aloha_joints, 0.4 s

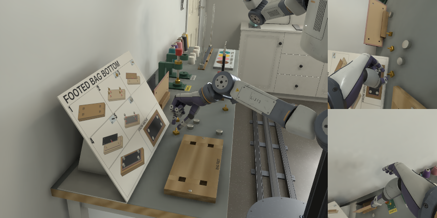R joints 39 64 4 116 -113 84 -91, 544 -362 459, 49 66 -57, 75 -65 -11, 96, tips 15 -12 123, 21 106 124, 4 106 125, -13 107 122, -28 104 102. L joints 23 35 -43 106 15 -52 -11, 577 155 41, 47 28 -84, -61 79 -8, 7, tips 15 -31 125, 15 -62 125, 6 -43 75, -10 -40 66, -22 -39 60. Torso joints 782. Base. Camera 576 1036 515, 5 -90 -43, -100 -6 2
[0.399, 0.604, -0.748, 1.853, 0.266, -0.911, -0.186, 0.07, 0.015, -0.031, 0.125, 0.015, -0.062, 0.125, 0.006, -0.043, 0.075, -0.010, -0.040, 0.066, -0.022, -0.039, 0.060, 0.680, 1.111, 0.064, 2.033, -1.972, 1.463, -1.586, 1.00, 0.015, -0.012, 0.123, 0.021, 0.106, 0.124, 0.004, 0.106, 0.125, -0.013, 0.107, 0.122, -0.028, 0.104, 0.102, 0.782, 0.000, 0.000, 0.000]

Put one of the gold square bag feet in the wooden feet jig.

[0.396, 0.603, -0.754, 1.830, 0.270, -0.881, -0.197, 0.08, 0.015, -0.030, 0.125, 0.015, -0.063, 0.125, 0.006, -0.043, 0.075, -0.010, -0.041, 0.066, -0.021, -0.039, 0.059, 0.680, 1.111, 0.064, 2.033, -1.972, 1.463, -1.586, 1.00, 0.015, -0.012, 0.123, 0.021, 0.106, 0.124, 0.004, 0.106, 0.125, -0.013, 0.107, 0.122, -0.028, 0.104, 0.102, 0.782, 0.000, 0.000, 0.000]
